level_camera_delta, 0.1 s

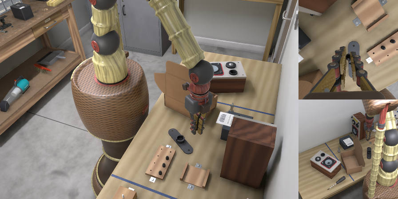R 133 796 708, -1 100 0, -86 -1 -51, 9. Base. Camera 935, -5 66 75, 100 7 0

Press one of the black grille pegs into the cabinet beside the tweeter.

R564479514500500499499 B500500500
